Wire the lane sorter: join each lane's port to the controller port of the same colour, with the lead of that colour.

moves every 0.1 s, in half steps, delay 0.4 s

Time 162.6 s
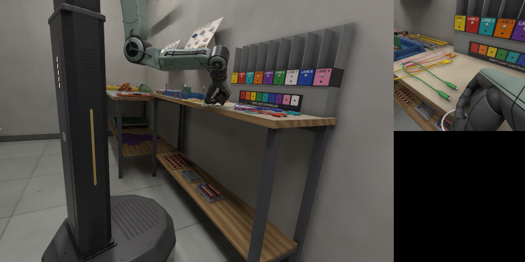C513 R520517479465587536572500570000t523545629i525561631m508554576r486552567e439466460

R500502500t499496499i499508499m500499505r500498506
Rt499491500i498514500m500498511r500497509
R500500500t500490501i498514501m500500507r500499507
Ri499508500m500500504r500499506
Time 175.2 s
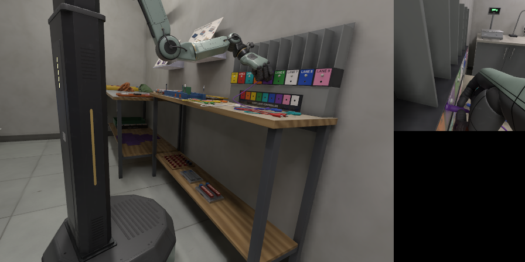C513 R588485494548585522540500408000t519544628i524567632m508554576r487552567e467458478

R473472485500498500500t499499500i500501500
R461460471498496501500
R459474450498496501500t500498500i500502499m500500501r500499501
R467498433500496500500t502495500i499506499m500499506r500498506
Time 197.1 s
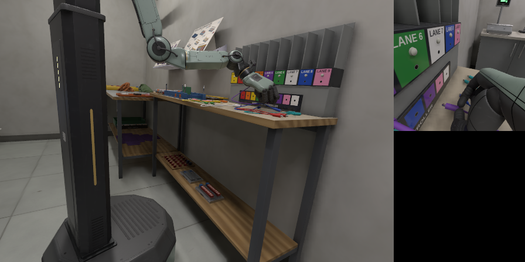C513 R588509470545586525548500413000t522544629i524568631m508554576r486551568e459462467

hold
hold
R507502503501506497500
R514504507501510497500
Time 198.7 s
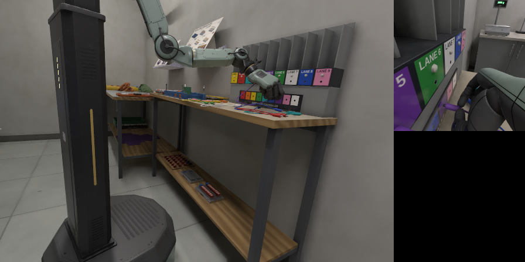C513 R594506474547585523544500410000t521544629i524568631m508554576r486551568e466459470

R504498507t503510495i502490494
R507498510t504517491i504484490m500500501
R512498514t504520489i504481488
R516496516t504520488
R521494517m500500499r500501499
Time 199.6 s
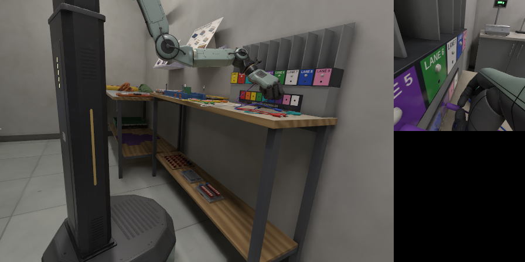C513 R595506475547585523544500410000t519545628i524568631m508554577r486551568e468458471

hold
R498490504500494500500t503510495i502489494
R485482496500488500500t499500500i500499500
R471472489500480500500t500499500i500500499
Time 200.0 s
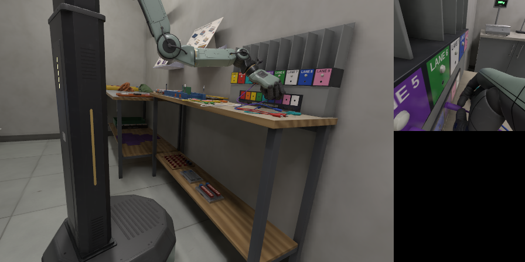C513 R596506476547585523544500410000t519545628i525568631m508554576r486552567e469458471

R455464487498470501500i500500499
R445480494498464501500t501496500i500504500m500499503r500499503
R447504504498464501500t502493500i499507500m500499508r500499506
R453520512498466501500t502491500i498508499m500498509r500499506
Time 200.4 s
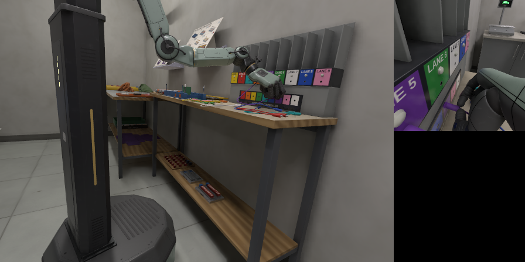C513 R593503475544585527552501414000t519546628i525568632m508554576r486552567e464460469

R458522514498470501500t502494500i499505499m500499508r500499506
R474512508500484500500m500500506r500498505
Rm500500503r500498505
Rm500501502
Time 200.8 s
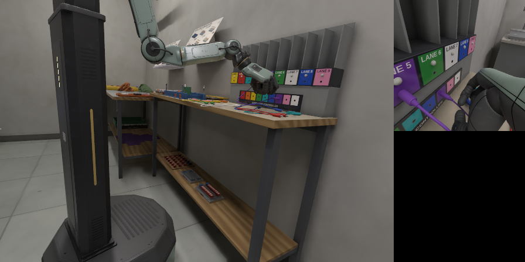C513 R581503476535586536573500431006t521538628i524575631m508552583r486551573e451464465

hold
Rm500501501r500500501
hold
hold
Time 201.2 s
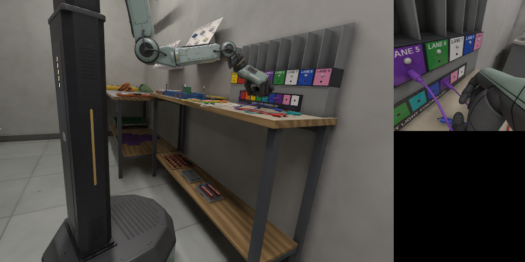C513 R578504477532586539577500437009t522536628i524577630m508552588r486548579e448464464

R502506506500498500500
R508514516
R511526519
R506538513
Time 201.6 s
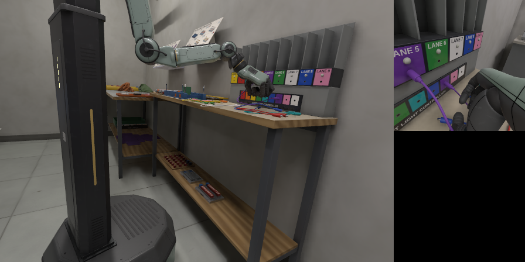C513 R578504477532586539577500437010t522536628i524577630m508553589r486548580e448464464

R501544504
R500544500
R500538500
R500530500
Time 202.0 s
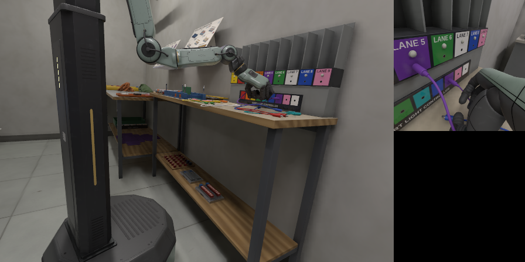C513 R579510480531587539578500437010t522536628i524577630m508553589r486548580e450464465

R500520500i499500500
hold
Rt500500501
hold
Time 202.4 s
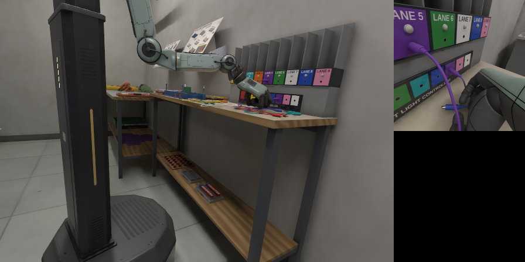C513 R580518480532586539578500437010t522536628i524577630m508553589r486548580e450464465

hold
hold
R498506501t500504500i500497501
Rt500505500i500495501
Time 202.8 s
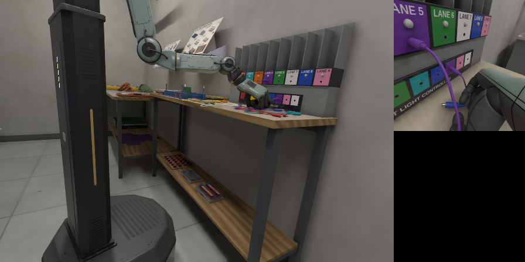C513 R580518480532587538578499437010t522536629i523577630m508553589r486548579e450464465

hold
Ri500500499
Ri500501499
Rt500501500
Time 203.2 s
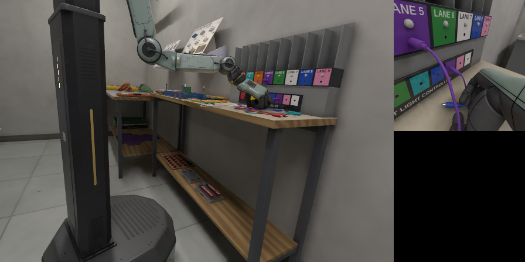C513 R580518480532587538578499437006t522539629i524575631m508553589r486548580e450464465

Rt500503499
Rt500504499
Rt500504500
Rt500503500
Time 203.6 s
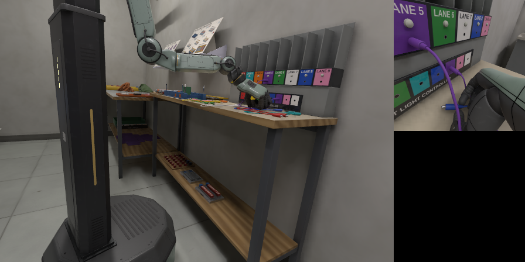C513 R580518480532587538578499437003t522541629i524574630m508553589r486548580e450464465

Rt500503500
R500502500t500503500
R500488500t500503500
R497470499500504500500t500503500
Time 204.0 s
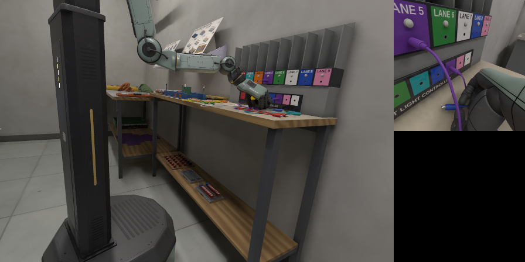C513 R580518480532587538578499437000t522545629i524574630m508553589r486548580e450464465

R497454499497516495500t500503500
R494446499494528492500t500503500
R487450495492532491500t500503500
R481462489492532491500t500503500
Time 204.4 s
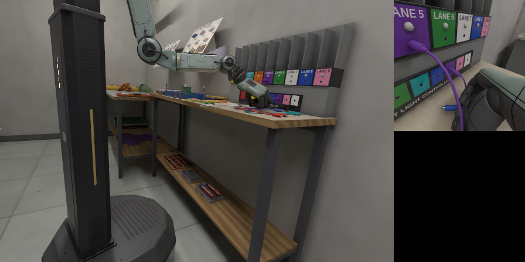C513 R579515480532587538577499436000t522549629i524574630m508553589r486548580e450464465

R476480482493530493500t500499500i500499500
R477492480493526493500t501502498i501495499m500500498r500500498
R496502491494518494500t500502500i500497500m500500501r501500500
R519510507498510497500i500496501m500500501r500500501
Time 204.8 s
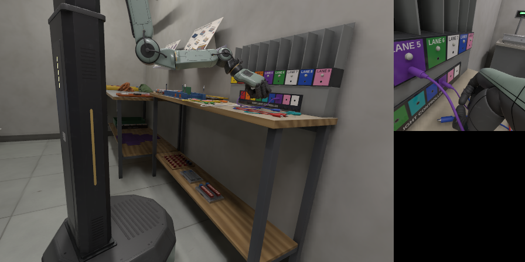C513 R577505478545586524560491421000t522552629i524574630m508553589r486548580e446465467

R533512516i500496501r500500501
R535510520i501495500
R521506513i501494499
Ri501494499
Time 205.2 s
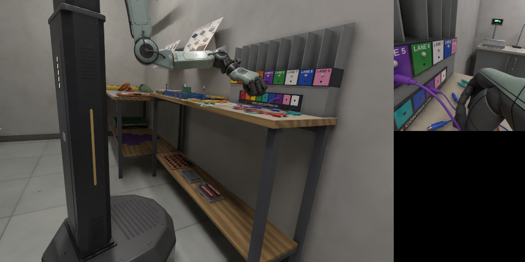C513 R577505476552584514548485413000t522554628i524571631m508553590r487548580e447464468

Ri501494499
Ri501493498
Ri501493498
Ri501493497
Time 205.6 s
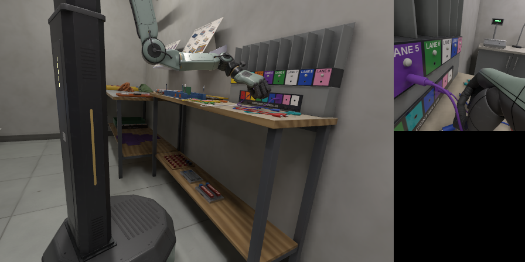C513 R581506478552585514548485413000t522552630i525567632m508553590r487548580e452463470

Rt501505497i501495497m500500499r500500499
Rt501508495i501492495m500500496r500500497
Rt502511494i502490494r500500496
Ri502490494m500500496
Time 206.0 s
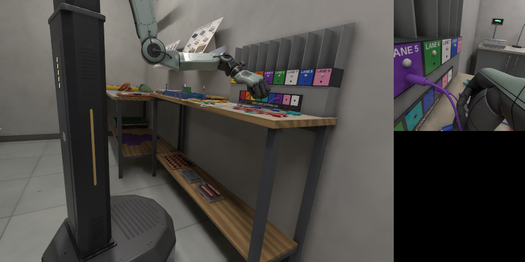C513 R581506478552584514548485413000t522551630i525565633m508553590r487548580e452463470

Rm500500496r500500497
Rm500500496r500500497
Rm500500496r500500497
Rm500500496r500501497
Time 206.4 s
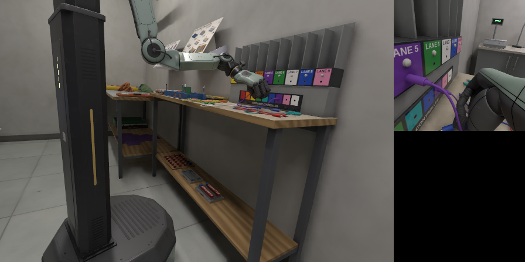C513 R581506478552584514548485413000t522552629i525565632m508553585r487549576e452463470

Rm500500496r500501497
Rm500500497r500501497
Rm500501497r500501497
hold
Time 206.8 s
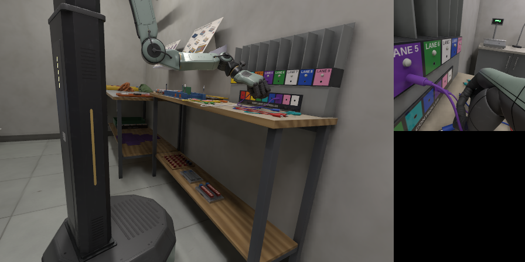C513 R581506478552584514548485413000t522552629i525565632m508553580r487549572e452463470

Rr500501498
Rr500501499
hold
hold
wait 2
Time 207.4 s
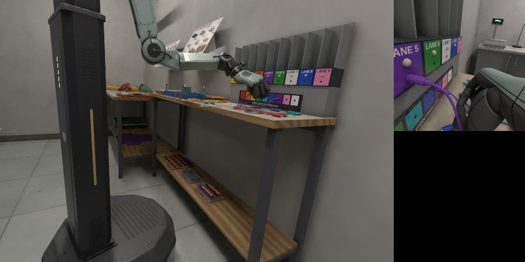C513 R581506478552584514548485413000t522552629i525565632m508554576r487551568e452463470

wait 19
Rt501505496i501494495m500500502r500500502
Rt501494499i500503497m500499507r500499506
Rt500486500i498510499m500497510r500497509
Rt500485501i498511500m500499506r500499507
Rm500500503r500499506
Rt500495500m500500503
Ri500501500m500501505
hold
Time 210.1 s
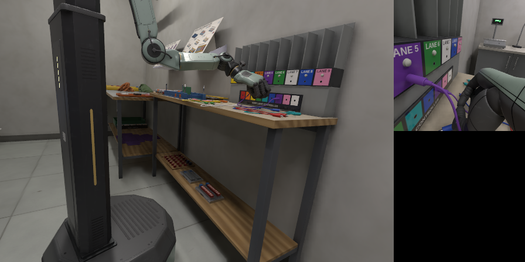C513 R581506478552584514548485413000t522546628i525569630m508552583r487550573e452463470

Rm500501502
hold
hold
hold
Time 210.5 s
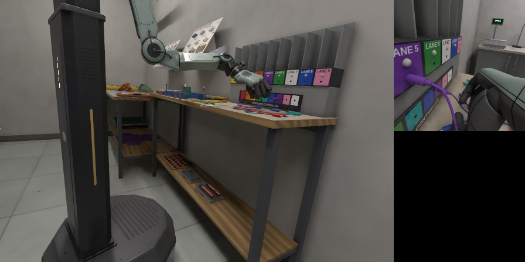C513 R581506478552584514548485413010t522536629i523577631m508552589r487549579e452463470

R502502499502488503500
R502502499504474507500
R501500497506466508500
R499502496506466508500
R501502497507466507500
R502502499507466507500
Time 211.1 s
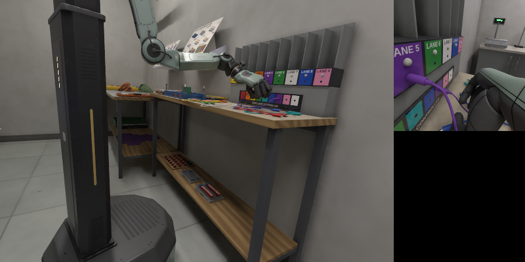C513 R581507479549585518554487417010t522535629i523577631m508553590r487549579e451464468

R504512499506466506500
R504526499506468506500
R502540503503480505500
R503546508
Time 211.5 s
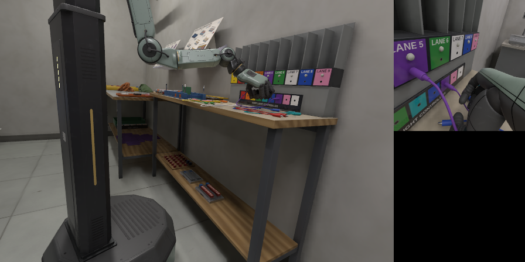C513 R581507479536587534574495433010t522535629i523577631m508553590r487549579e450464465

R501544509
R502532506
R501518502
hold
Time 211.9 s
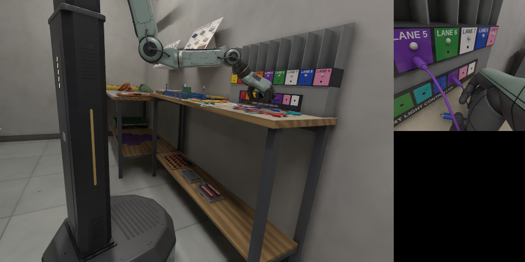C513 R581512479526587543585500448010t522535629i524577631m508553590r487549579e453463464

hold
R498508501501500502500
Rr500500501
hold
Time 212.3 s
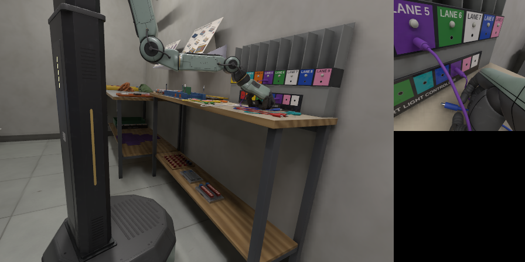C513 R582519480527587543586499448010t522535629i524577631m508553590r487549579e453463464

hold
R500506500
R502504503t500503500i500496500
R503500508t500505500i500495500
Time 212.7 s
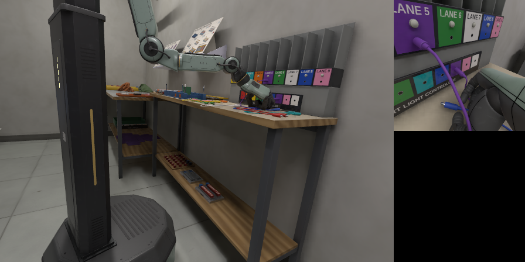C513 R582519480527586543586499448010t522536629i524577631m508553590r487548580e453463464

Rt500504500i500495500
Ri501495500
Rt500501500i501495500
Rt500501500i501495500
Rt500503500i500495500
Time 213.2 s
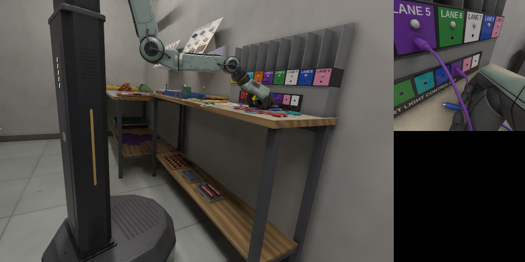C513 R582518481527586543586499448005t522539629i524573631m508553590r487549580e454463464

Rt500504500i500495500
Rt500504500i501495500
Rt500501499i500498499r500500499
Rt500505497i501494496m500500498r500500497
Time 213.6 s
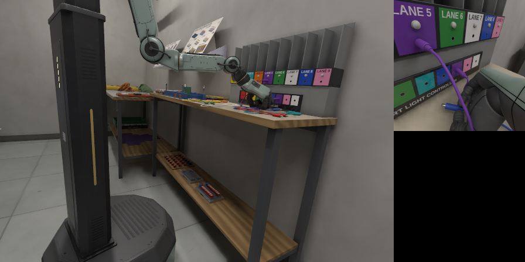C513 R582518481526586543586500448000t522541629i525568631m508553590r487549580e454463464

R500500500t501509496i502491495m500499496r500500496
R500488500500502500500t501510496i502490495
R499478498499506498500m500500496r500500496
R498474497497516495500m500500496
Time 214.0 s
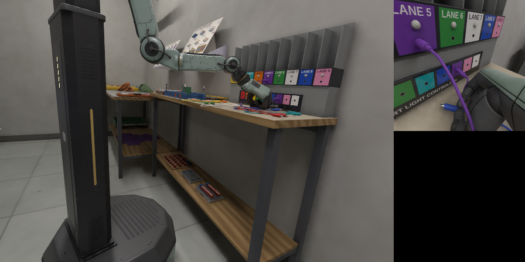C513 R582518481526586543586500448000t522543629i525566632m508553590r487549580e454463464

R496476498494528494500t501510495m500500496r500500497
R495478496494532494500m500500496r500501497
R495478496494532492500
R495480496494532492500m500500496r500501497
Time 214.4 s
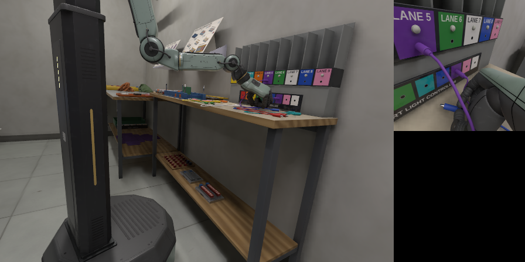C513 R582515481529587541583499445000t522543630i525566632m508552585r487549575e452464465

R496480498493532493500
R499480498494532494500m500501497r500501497
R501482502494530494500
R499490503495518496500
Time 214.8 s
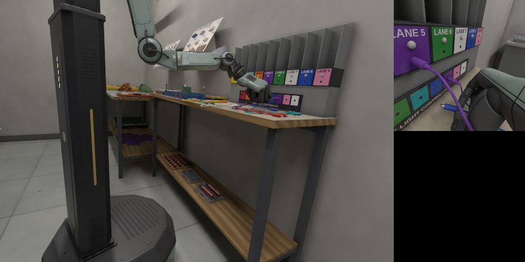C513 R581511479540586531570493429000t522543630i525566632m508552580r487550572e450464466

hold
R500500500
hold
hold
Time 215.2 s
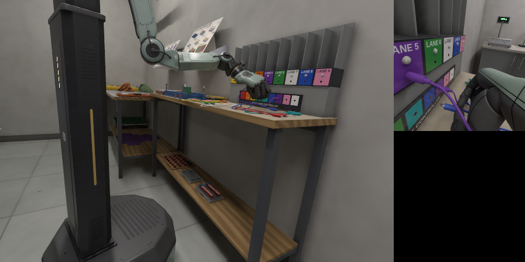C513 R581506478551585514549485414000t522543630i525566632m508553577r487551568e452463470

R505500504498506504500
R512500507496514508500
R514498507495516511500
R514500510495514511500
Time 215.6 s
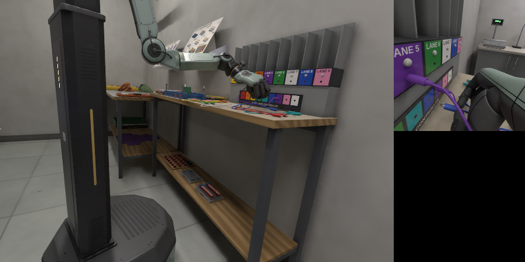C513 R581506478551585514548485413000t522543630i525566632m508553576r487551568e452463470

R517500510497508507500
R518498509
R519498511
R519498511
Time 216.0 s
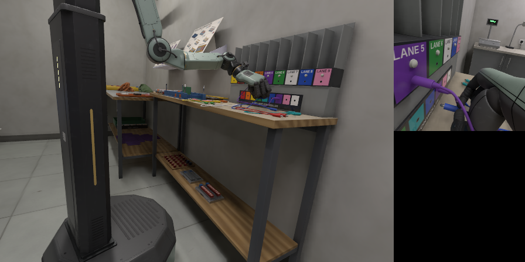C513 R584506479547588507540485410000t522543630i525566632m508553576r487551568e461461474

R516500509
R512498507
R509496506
hold
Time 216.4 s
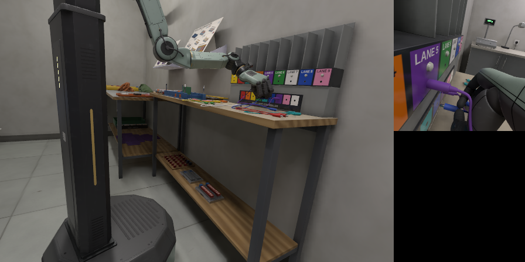C513 R588506482546589505539485409000t522543630i525566632m508553576r487551568e466459476

hold
R507496507t503515492i503485491r500501500
R508496509t504521488i504480486
R513494513t505522487i505479485
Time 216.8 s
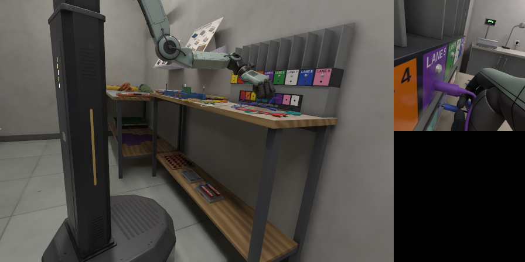C513 R589506482546589505538485409000t521543629i525566632m508553576r487551568e467458476

R520494515
R521494517m500501499
R521496517i505478485
R523496516
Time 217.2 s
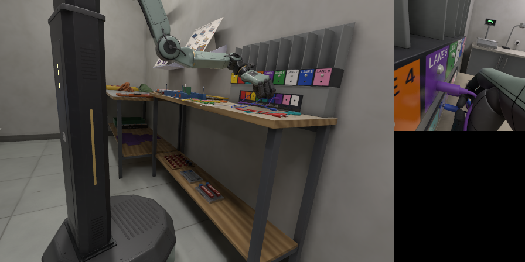C513 R589506483546589505539485409000t520543630i525566632m508553576r487552568e468458477

hold
hold
hold
R503492505501502502500t506519489i504481486m500499501
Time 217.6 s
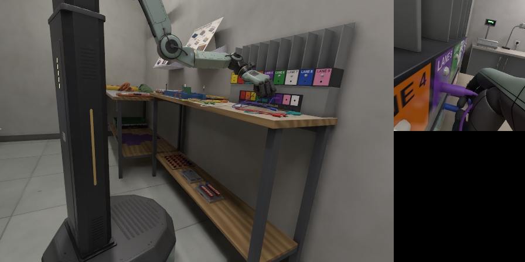C513 R591506484546588504538485409000t519544629i524566632m508554576r487552568e469457478

R486488493503506501500t505509495i502492493m500499506r500498505
R460482474506516501500t503496499i500506497m500501509r500497509
R435474454508524502500t501492500i498511498m500499511r500500508
R436474437513528501500t500489501i498513502m500498506r500499507
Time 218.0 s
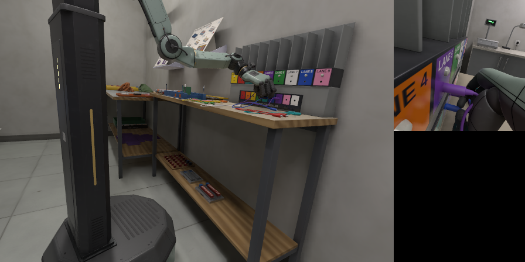C513 R590505484547588505538485409000t519544629i525566632m508554576r487552568e468457477

R456484428514528500500t500494500m500499505
R491500429512526499500
R517516436509526499500
R527518450507522500500
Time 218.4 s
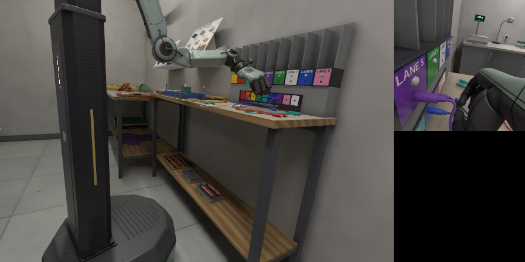C513 R580501475548587504524491403008t522537629i524575630m508552587r487550577e460461474

R525516466506516501500
R515508480503508501500
hold
hold
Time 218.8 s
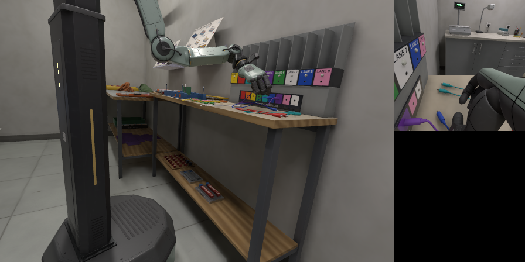C513 R582503461550587502505499400010t522535628i523577631m508553590r487548580e464460471

R498500501
hold
hold
R508504516t500499500i500501500
